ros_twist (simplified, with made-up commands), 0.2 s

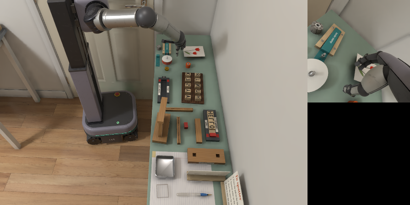R 517 -88 79, -1 0 -100, 47 88 0, 49, tips 13 8 105, 20 69 105, 5 70 105, -8 34 55. Base. Camera 234 -1249 1075, 7 61 -79, 99 -11 0

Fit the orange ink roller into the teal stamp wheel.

twist: {linear: {x: 0.141, y: -0.165, z: -0.037}, angular: {x: 0.02, y: -0.03, z: -0.45}}
gripper: {position: 0.049}
thumb: {thumb_x: 0.000, thumb_y: 0.000, thumb_z: 0.000}
index: {index_x: 0.000, index_y: 0.000, index_z: 0.000}
middle: {middle_x: 0.000, middle_y: 0.000, middle_z: 0.000}
ring: {ring_x: 0.000, ring_y: 0.000, ring_z: 0.000}
cmd_vel: {linear: {x: 0.000, y: 0.000}, angular: {z: 0.00}}
